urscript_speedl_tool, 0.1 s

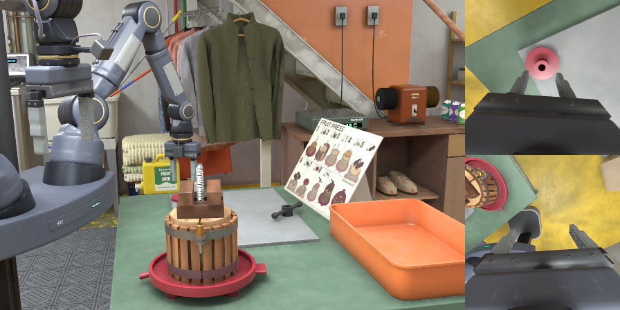R -276 160 860, 0 100 0, -34 0 -94, 110. L -167 451 1701, 0 100 -1, 96 0 -29, 56. Base. Camera 1314, 0 22 98, 100 2 0

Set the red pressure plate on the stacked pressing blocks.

speedl(in_tool([0.000, 0.000, 0.000, 0.00, 0.00, 0.00]), a=5) # right
rq_move(0) # right
speedl(in_tool([0.006, -0.005, 0.008, 0.00, 0.00, 0.00]), a=5) # left
rq_move(125) # left
set_base([0.000, 0.000, 0.00])
